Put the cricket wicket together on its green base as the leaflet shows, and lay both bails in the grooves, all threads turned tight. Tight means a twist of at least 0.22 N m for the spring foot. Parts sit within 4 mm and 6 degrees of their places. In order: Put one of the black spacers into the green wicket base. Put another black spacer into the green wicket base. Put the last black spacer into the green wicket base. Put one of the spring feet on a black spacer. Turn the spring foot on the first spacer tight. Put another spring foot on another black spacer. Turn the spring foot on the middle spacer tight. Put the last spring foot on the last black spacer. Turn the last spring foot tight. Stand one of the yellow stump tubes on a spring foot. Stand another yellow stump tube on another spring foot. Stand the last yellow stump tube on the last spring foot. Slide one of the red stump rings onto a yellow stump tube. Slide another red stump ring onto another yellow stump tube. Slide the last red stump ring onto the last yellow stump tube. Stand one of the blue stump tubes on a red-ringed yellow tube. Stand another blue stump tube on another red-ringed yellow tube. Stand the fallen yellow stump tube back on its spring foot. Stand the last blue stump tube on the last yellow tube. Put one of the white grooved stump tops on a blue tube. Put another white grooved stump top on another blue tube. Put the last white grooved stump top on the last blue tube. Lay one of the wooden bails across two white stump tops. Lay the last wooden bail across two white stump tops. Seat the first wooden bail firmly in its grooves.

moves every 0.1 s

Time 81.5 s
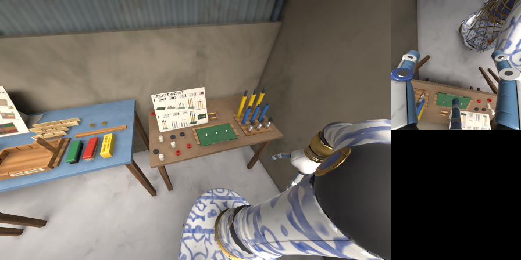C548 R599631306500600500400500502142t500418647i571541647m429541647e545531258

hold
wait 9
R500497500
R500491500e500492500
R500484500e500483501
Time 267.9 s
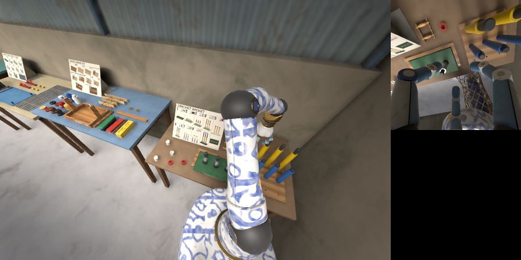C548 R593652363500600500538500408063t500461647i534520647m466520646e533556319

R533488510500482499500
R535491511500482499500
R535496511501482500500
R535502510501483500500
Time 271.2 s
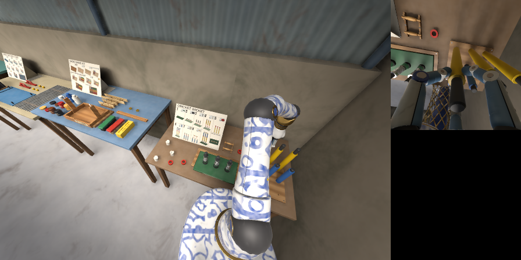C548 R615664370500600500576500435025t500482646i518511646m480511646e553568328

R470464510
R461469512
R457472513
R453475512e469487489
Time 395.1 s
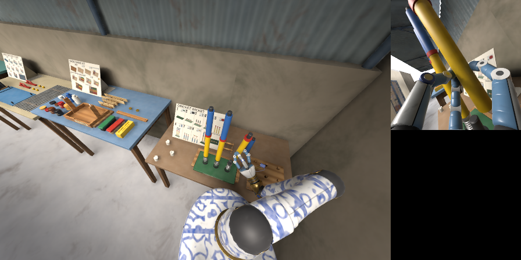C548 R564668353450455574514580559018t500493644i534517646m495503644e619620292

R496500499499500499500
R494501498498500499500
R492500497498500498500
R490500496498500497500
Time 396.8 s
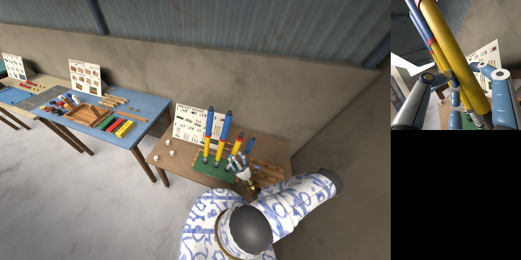C548 R556671350447462576519582554018t500493644i533519646m495502644e619619293

R500501500502500499500
R500502500
R500503501
R500504500i472480487
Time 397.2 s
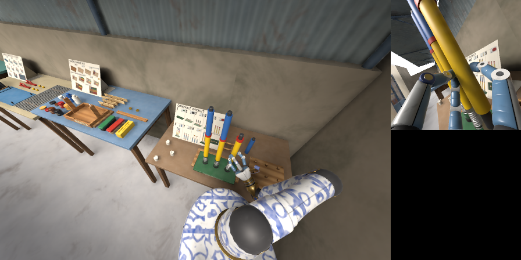C548 R556672350447461575520581556018t500493644i533519646m495502644e619621293

R499504500
R500505500
R500506500
R500505500
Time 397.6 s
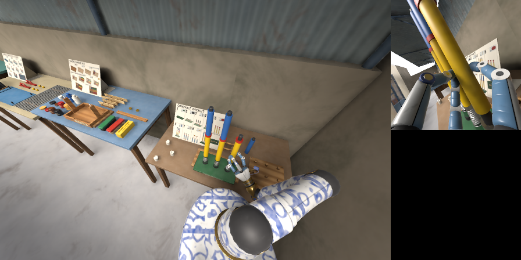C548 R556674350447461575520581556018t500492645i533518646m495502644e619623293

R500503500
hold
hold
hold
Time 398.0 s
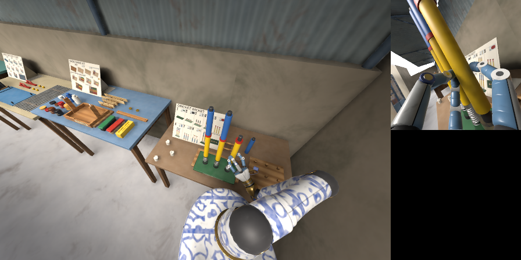C548 R556675350447461575520581556018t500492645i533518646m495502644e618624293

R500507500
R500513500
R500512500
R500509500
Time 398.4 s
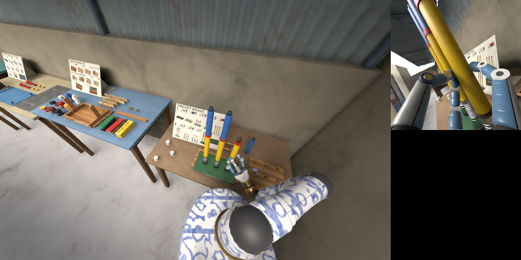C548 R556680350447461575520581556018t500492645i533518646m495502644e618628293

R500507500
R500505500
R500503500
hold
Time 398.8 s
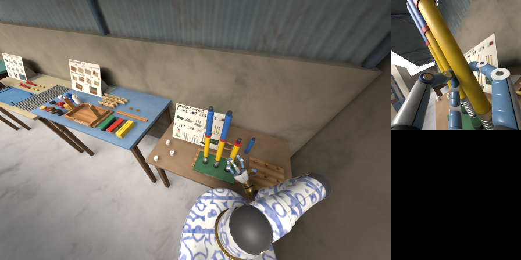C548 R556681350447461575520581556018t500492645i534517646m495501644e618630293

hold
R500500500500500500500t500514492i477487491m518491487
Rt500505497i492495498m506497496
Rt500499500i501500500m499500500
Rt500499500i501500500m499501500
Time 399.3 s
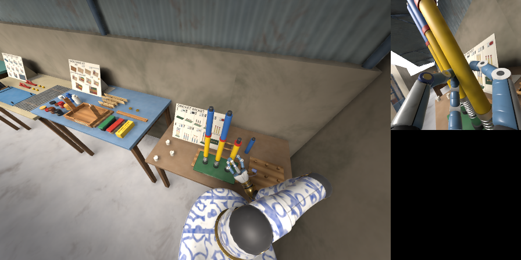C548 R556681350447461575520581556022t500490645i535518647m493501645e618630293

Rt500499500i501500500m499501500
Rt500498500i501501500m499501500
Rt500492500i504503500m494504500
Rt500483500i509507500m483511501
Rt500478501i512509500m478514502
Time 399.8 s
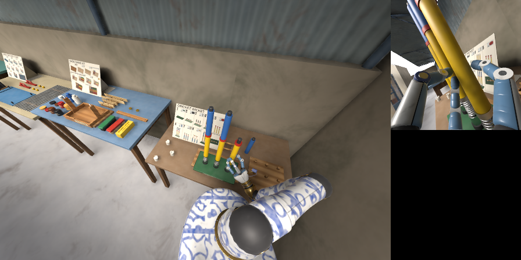C548 R556681350447461575520581556035t500482645i539521647m487506645e618630293

Rt500477501i514510500m477515502
Rt500479501i515509500m479513501
Rt500486500i510506500
Rt500492500i504503500
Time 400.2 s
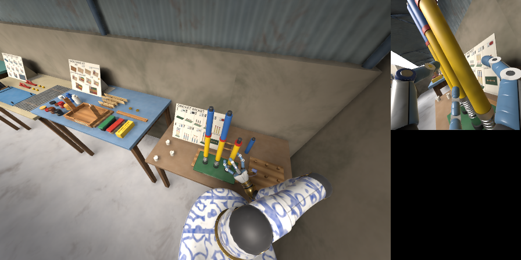C548 R556681350447461575520581556086t500455647i556532647m462522647e618630293

Rt500499500m499501500
R502500501t500502500i494497500
R504500501i491495500
R506499499499500499500i491494500
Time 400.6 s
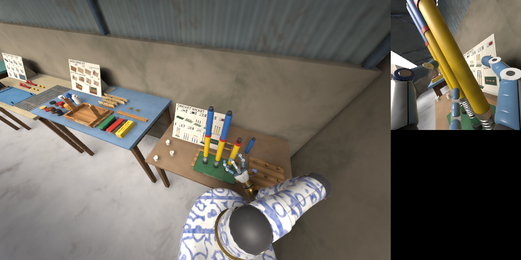C548 R557681350447461575520581556085t500455646i552530647m461523647e618630293

R507497496497500498500i491494500
R509495490494500496500i490494500
R512494483492500494500t500503500i498499500m503498499
R518493481490500492500t500500501i500500499m500500499
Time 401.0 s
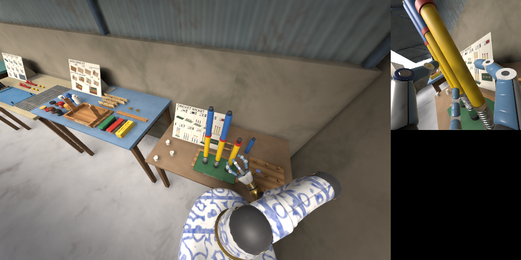C548 R561680346445470578525583549076t500456646i542524647m461522647e620621291

R523491483488499491500t500499500i497498500
R527490492487499490500i496498500m499501500
R529490503486499490500i496498500
R531490515486499490500
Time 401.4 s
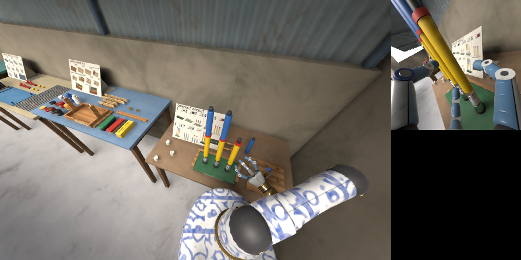C548 R572677343442493581536587533075t500455647i540523647m461522646e619600289

R532491525486498490500
R531491530486499491500
R530491531486499491500
R529491529487499491500
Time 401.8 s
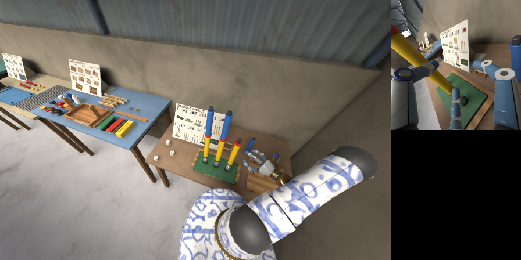C548 R585674354440518578548586516074t500455647i539523647m461523646e611583295

R527492529487500491500
R523493527487500490500
R520493526486500489500
R515494523485500488500
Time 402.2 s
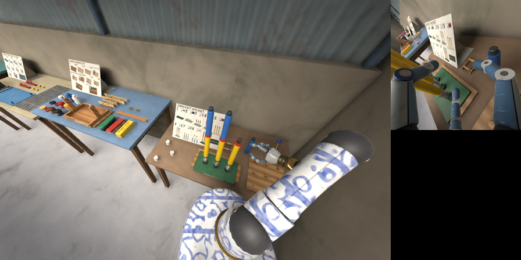C548 R595672365444541572559580501074t500455647i539523647m461523646e601573300

R509496519485500488500
R505497516486500488500
R504498515486500489500
R504497515486500489500
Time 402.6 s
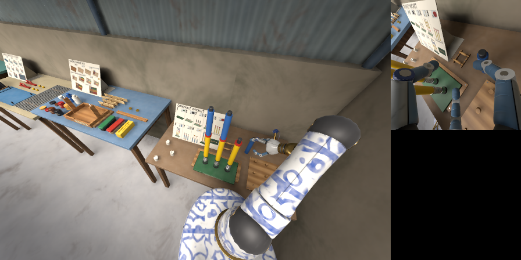C548 R599672372452564560572568485074t500455647i539523647m461523646e591565306

R503498515487500489500
R503498515487500488500
R504498516485500488500
R504497517485500488500
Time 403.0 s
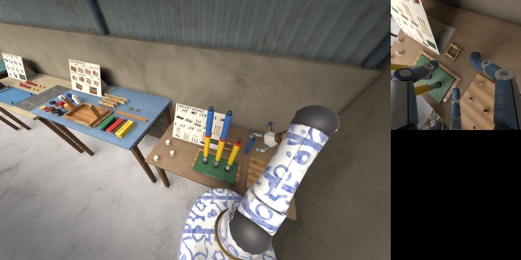C548 R601671378464581545582551474074t500455647i539523647m461523646e580562313

R503498517485499488500
R503499516485499488500
R504499515486500488500
R504499515486500488500
